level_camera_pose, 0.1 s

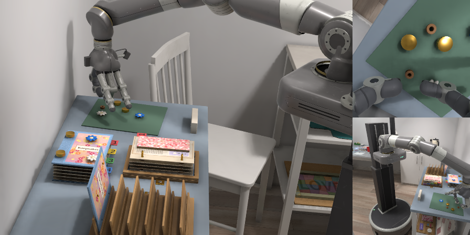R -186 822 1750, 4 100 -6, 54 -7 -84, 24, tips 0 -25 158, 30 123 159, 0 22 160, -30 125 157. Base. Camera 866, 3 45 89, 100 -7 0
R454705688504600494554493416024t500500500i500500500m500500500r500500500 B500500500

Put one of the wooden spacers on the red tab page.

R453707687504600494554493416024i500503497
